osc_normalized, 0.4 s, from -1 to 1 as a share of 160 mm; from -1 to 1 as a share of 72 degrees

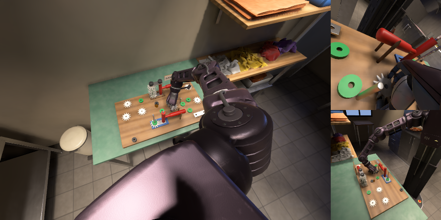R 374 -337 21, 1 0 -100, -52 85 0, 32, tips 13 8 91, 13 70 92, 5 37 62, -8 34 55, -18 32 50. Base. Head -39 62. Camera 100 -44 710, 37 -30 -88, -64 -77 0

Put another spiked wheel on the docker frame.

[0.000, 0.000, 0.000, 0.000, 0.000, 0.000, 0.47, 0.003, 0.046, -0.008, 0.002, -0.047, -0.005, 0.000, 0.000, -0.013, 0.000, 0.000, -0.012, -0.003, 0.006, -0.010, 0.000, 0.000, 0.000, 0.000, 0.000]
